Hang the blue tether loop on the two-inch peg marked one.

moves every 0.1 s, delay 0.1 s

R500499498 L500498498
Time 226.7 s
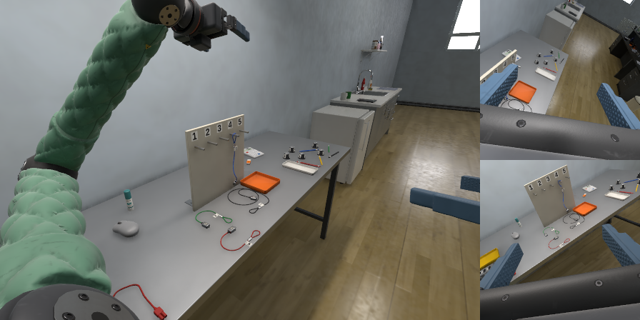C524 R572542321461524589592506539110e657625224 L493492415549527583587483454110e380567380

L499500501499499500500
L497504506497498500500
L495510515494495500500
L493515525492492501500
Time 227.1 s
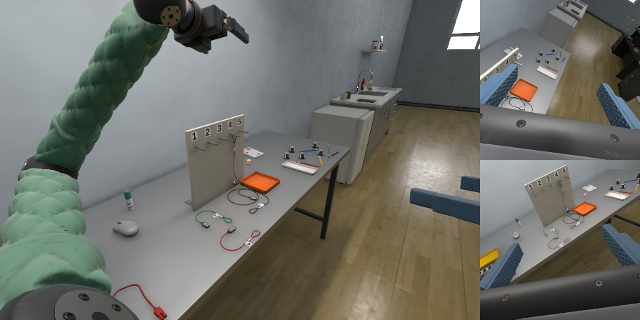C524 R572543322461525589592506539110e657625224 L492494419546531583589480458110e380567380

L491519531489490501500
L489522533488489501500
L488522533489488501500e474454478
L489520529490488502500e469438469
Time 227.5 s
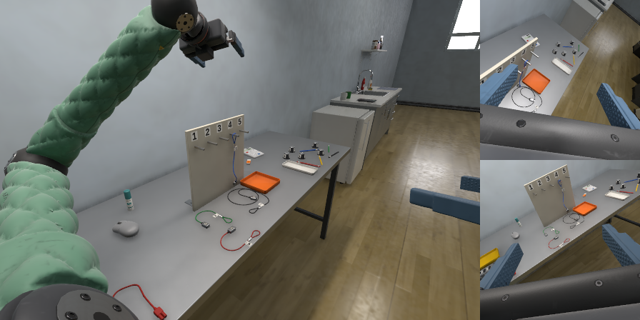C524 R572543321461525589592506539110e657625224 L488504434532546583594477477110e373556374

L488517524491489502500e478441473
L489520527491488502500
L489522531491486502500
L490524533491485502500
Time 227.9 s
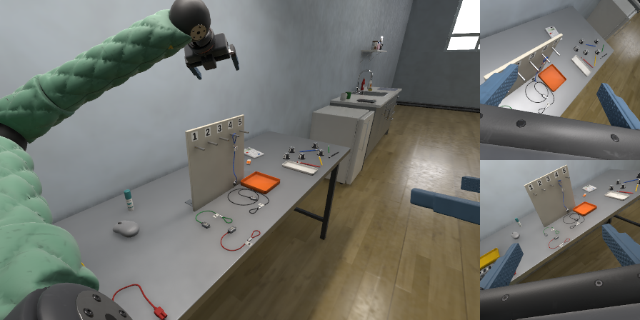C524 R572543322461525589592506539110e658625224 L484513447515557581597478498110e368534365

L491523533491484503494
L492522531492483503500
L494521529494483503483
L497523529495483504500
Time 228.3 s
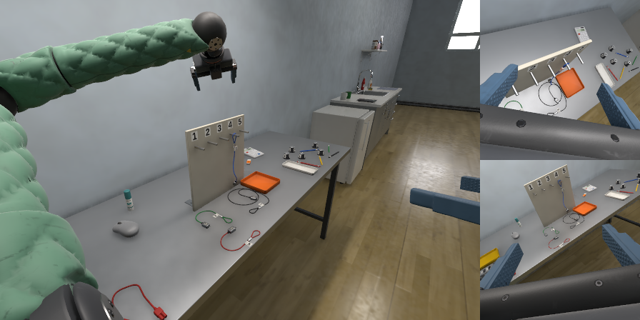C524 R572543321461525589592506539110e657625224 L480524462493567574595483525093e375514364

L500523529496483504488
L505524528497484505500
L509525527498485505487
L513527525499485505500
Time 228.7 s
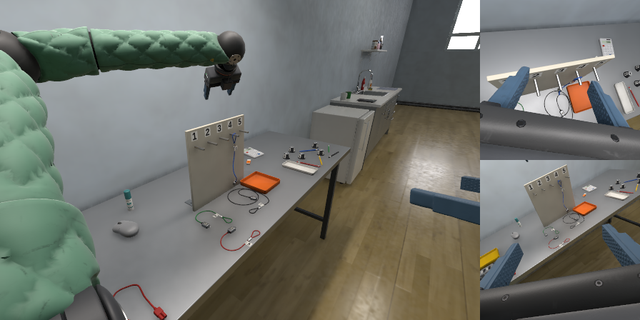C524 R572543321461525589592506539110e657625224 L482536475470569565587492548068e392497369

L515527523500486505500
L519530521501486505489
L523533520502487505500
L527536518503488506493
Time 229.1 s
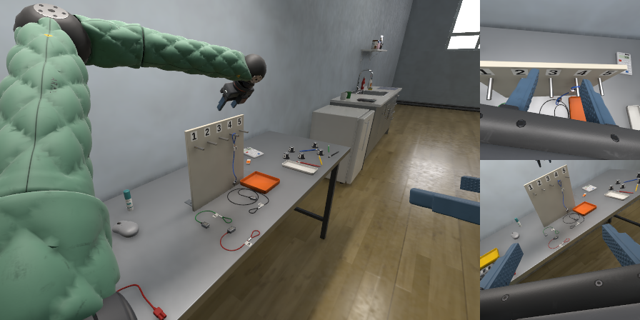C524 R571543321461525589592506539110e657625224 L490549486452566558575498566057e417490378

L528539515503490506500
L528537511503492504500e562514525
L525534508503493503500
L519528505503495503500
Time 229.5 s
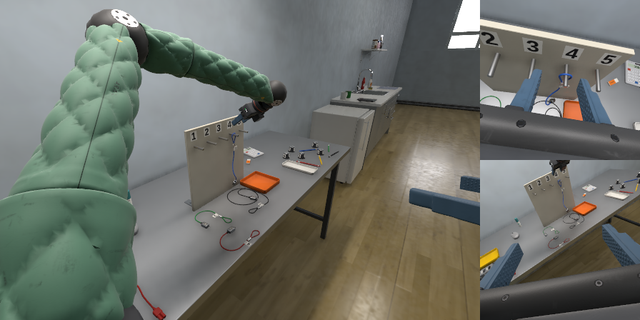C524 R571543321461525589592506539110e656624224 L502567492439560552565500576050e440492386

L514519502502497502500
L508509499
L503502498
L500499498500500500500
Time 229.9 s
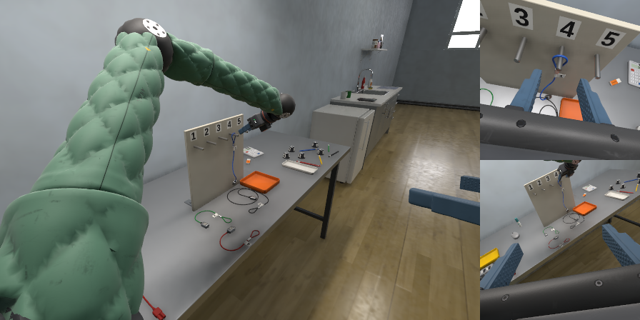C524 R571542321461525589592506539110e656624224 L506573492437558552563500577050e448494388

hold
hold
hold
hold
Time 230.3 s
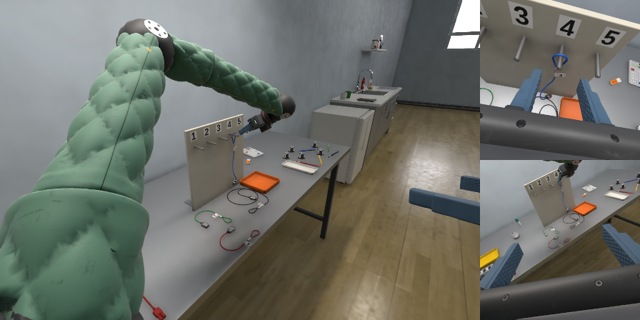C524 R571543321461525589592506539110e656624224 L506573493437558552563500577050e448495388

L498496497
L498495497
hold
L499497498
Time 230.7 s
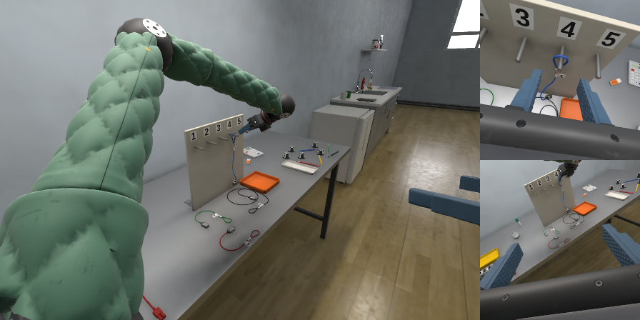C524 R571542321461525589592506539110e656624224 L506572492437558552563500577050e448494388

hold
hold
L498502500
L495508502501500500493
L491515505
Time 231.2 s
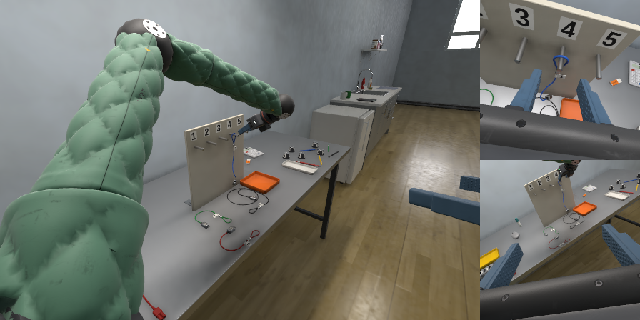C524 R571543321461525589592506539110e656624224 L505574493437558552563500578050e447495389

L489521508500499500485
L487524509
L487523509500500500497e507521511
L487519508
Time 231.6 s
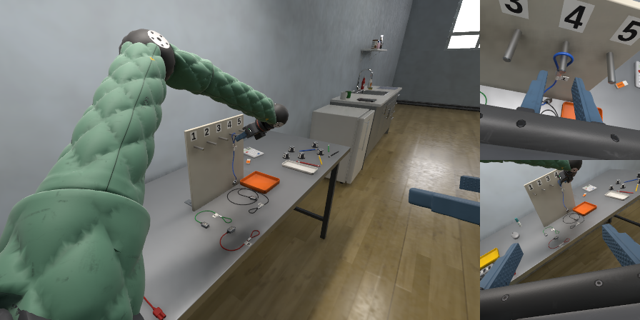C524 R571542321461525589592506539110e656624224 L500585498436558551562500578032e447501391

L488513507
L489511506
L489510506
L490507506
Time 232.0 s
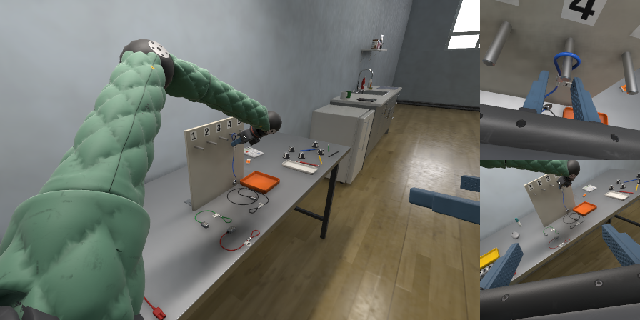C524 R571542321461525589592506539110e657624224 L495591501436558551563500578032e446504393

L492505505
L495502502
hold
L500498498500500500468
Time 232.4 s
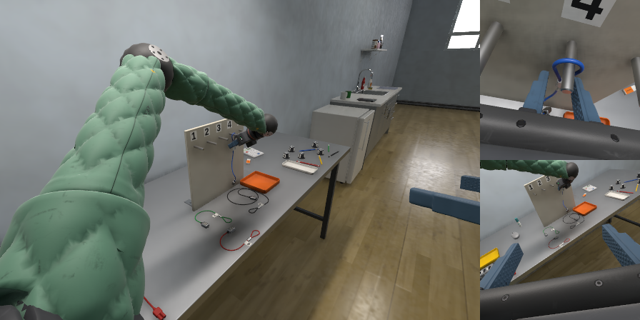C524 R571542321461525589592506539110e657624224 L493593503436558551563500578032e445506394

L500498498
hold
hold
hold
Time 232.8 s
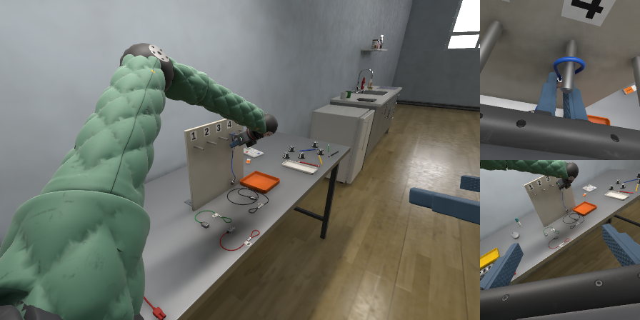C524 R571542321461525589592506539110e657624224 L493593503436558551563500578010e445506393

hold
hold
hold
hold
hold
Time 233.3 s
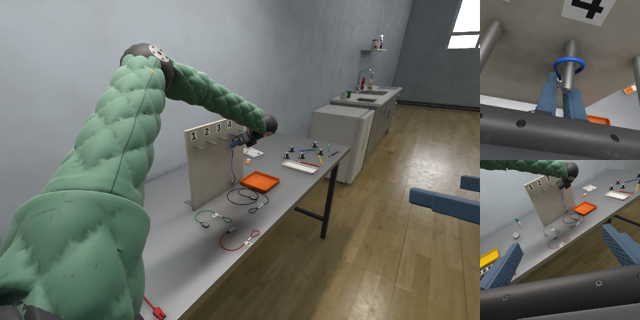C524 R571542321461525589592506539110e657624224 L493593503436558551563500578010e445506393

hold
L501498498
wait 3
L501495497
L502492495
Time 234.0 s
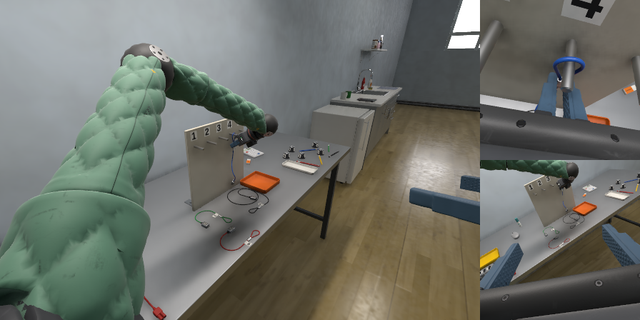C524 R571542321461525589592506539110e657624224 L493593503436558551563500578010e446506393

L505492492
L509494490
L513496487
L516497484
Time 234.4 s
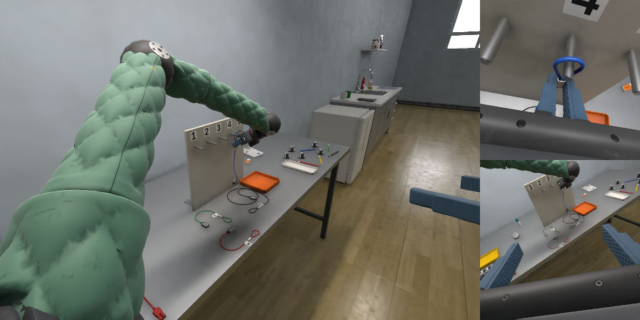C524 R571542321461525589592506539110e657624224 L497592499436558551563500578010e447504393

L515497482
L510496479e508502502
L502494476
L494493473
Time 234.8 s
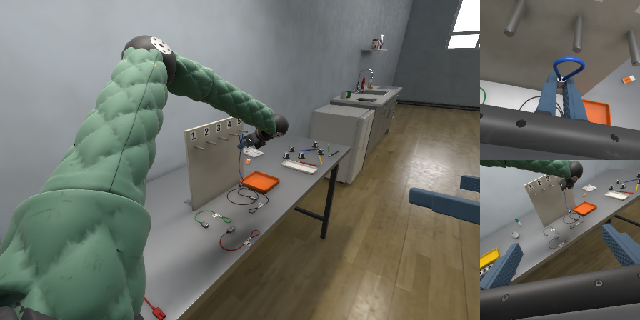C524 R571542321461525589592506539110e656624224 L501591491436557551563500578010e446501391

L486492470
L480491467
L476492465
L474494466
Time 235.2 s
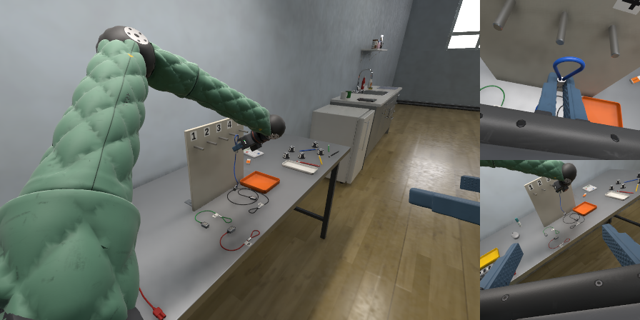C524 R571542321461525589592506539110e657624224 L494588478437558552563500578010e433497387

L474497466e473502494
L473500465
L472503467
L474503470
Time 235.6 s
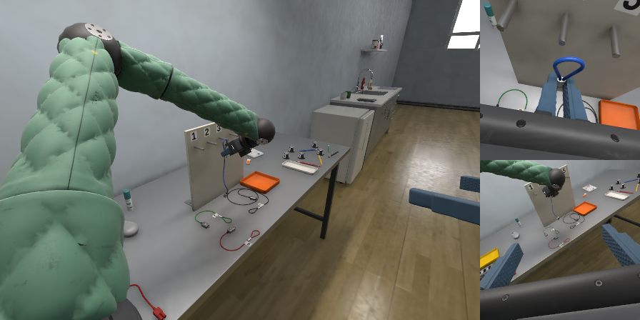C524 R571543321461525589592506539110e657624224 L482589464437558552563500578010e417497383

L477503474
L479503479
L479502486
L480502491
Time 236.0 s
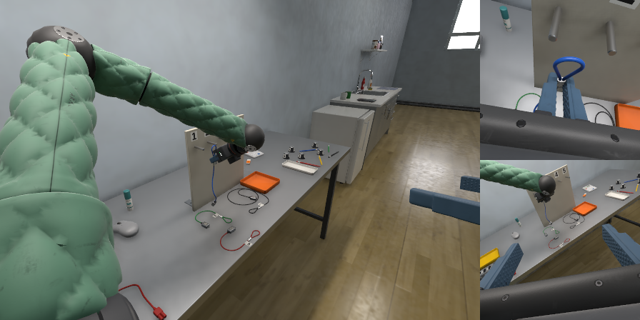C524 R571543321461525589592506539110e657625224 L473591456436558551563500578010e406500379

L484500497
L489498501
hold
L499497499
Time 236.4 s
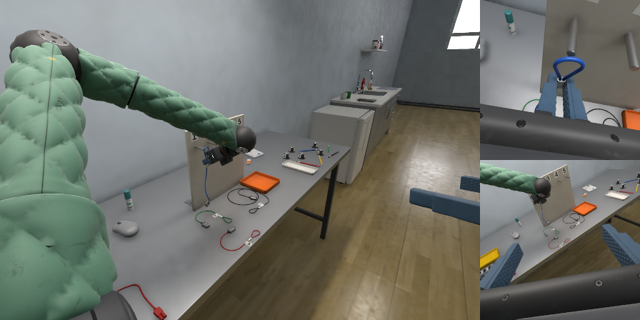C524 R571543321461525589592506539110e657625224 L468592456436558551563500578010e402501377

hold
hold
L499498498
hold
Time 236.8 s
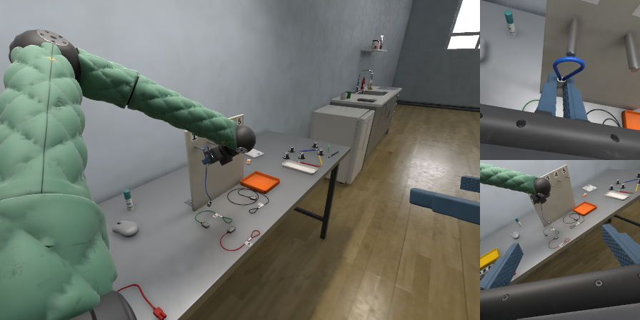C524 R571543321461525589592506539110e657625224 L468592456436558551563500578010e402501377

hold
hold
hold
hold
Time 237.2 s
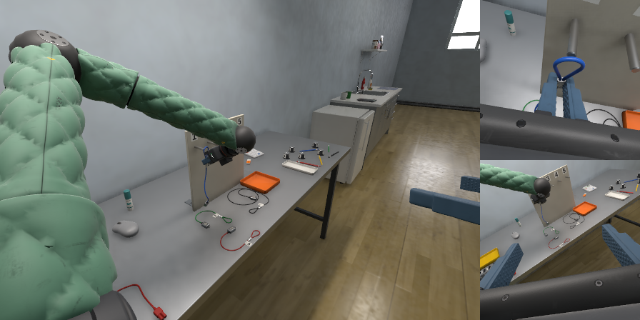C524 R571543321461525589592506539110e657625224 L468592456436558551563500578010e402501377

hold
hold
hold
hold
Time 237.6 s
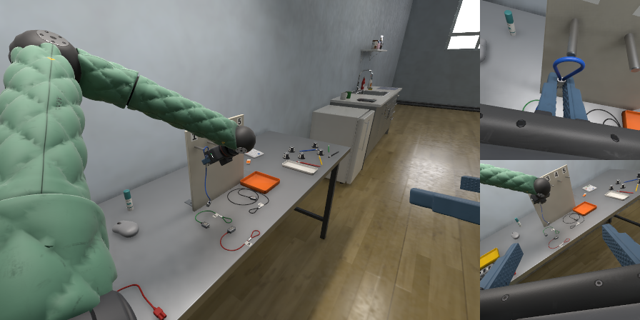C524 R571543321461525589592506539110e657625224 L468592456436558551563500578010e402501377

hold
hold
hold
hold
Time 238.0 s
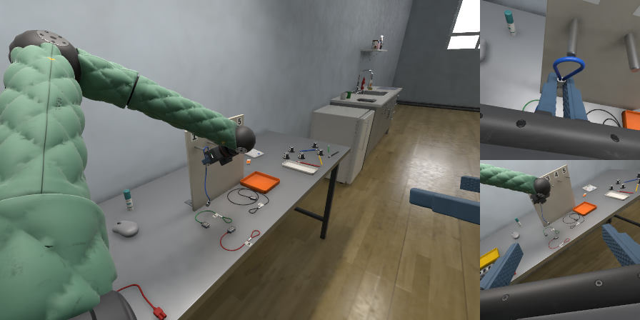C524 R571543321461525589592506539110e657625224 L468592456436558551563500578010e402501377

hold
hold
hold
hold
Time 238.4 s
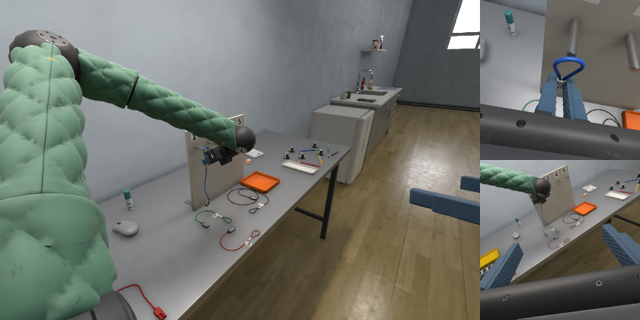C524 R571543321461525589592506539110e657625224 L468592456436558551563500578010e402501377

L497497501
L494497503
L491498505
L488498507
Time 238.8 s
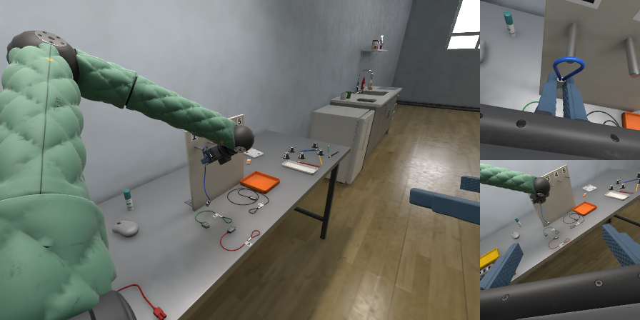C524 R571543321461525589592506539110e657625224 L466592458436558551563500578010e400501377

L487498508
L488497507
L491498505
L493499504
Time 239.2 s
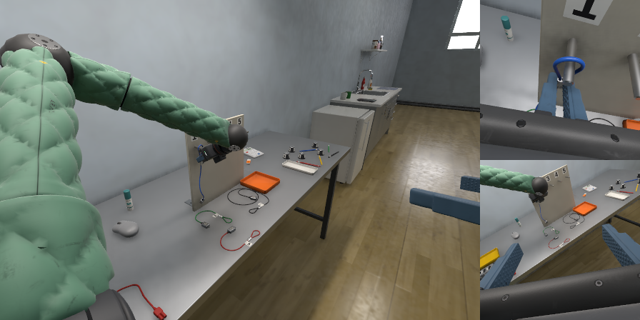C524 R571543321461525589592506539110e657625224 L461592461436558551563500578010e398503376

L496501502501500500500
L498502500
L499501499
hold
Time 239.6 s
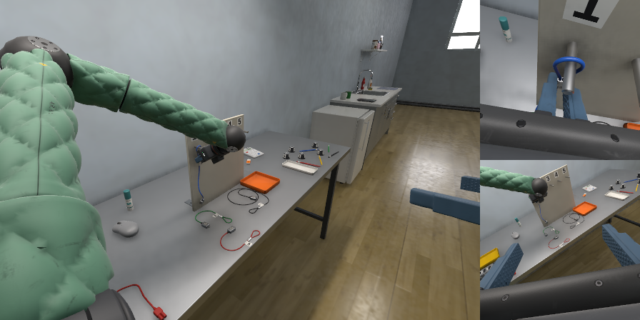C524 R571543321461525589592506539110e657625224 L460594462436557551562499578010e397504376

hold
hold
L499498498500500500526
hold
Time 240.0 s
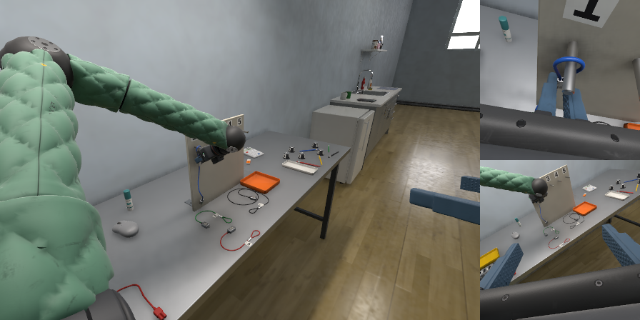C524 R571543321461525589592506539110e657625224 L460594462436557551563500578010e397504376

hold
hold
hold
L500498498
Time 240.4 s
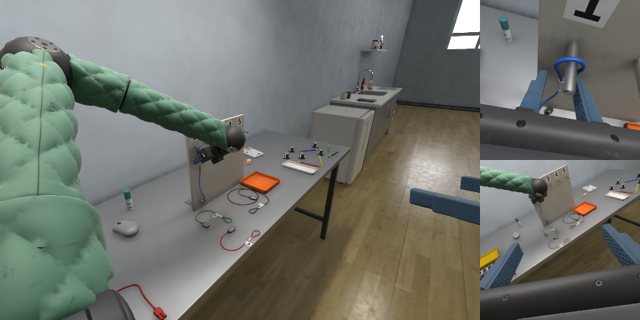C524 R571543321461525589592506539110e657625224 L460594462436557551563500578036e397504376

L502496496
L506492493
L510488490
L514485487
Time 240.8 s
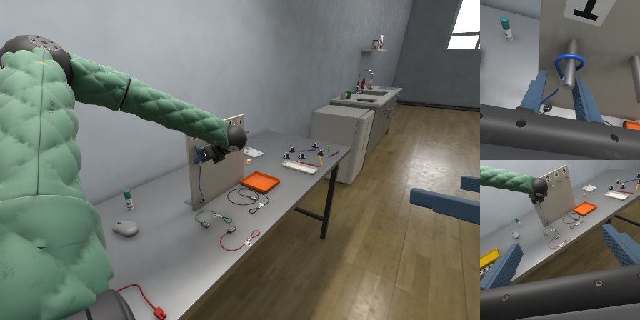C524 R571543321461525589592506539110e657625224 L462592460436557551563500578036e398502376

L516482485
L516481485
L518477484500500500516
L521472482
